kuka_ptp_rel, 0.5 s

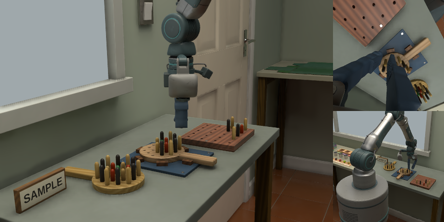R joints 13 49 96 1 34 -37, 597 -132 905, 0 1 -100, -39 92 1, 16. Torso joints 282. Base. Camera 235 839 1200, 37 -90 -25, -93 -38 -2

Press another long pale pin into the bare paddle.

PTP_REL {A1 9.06, A2 -3.86, A3 10.27, A4 -0.84, A5 -6.43, A6 -5.03}
GRIP(17.1)
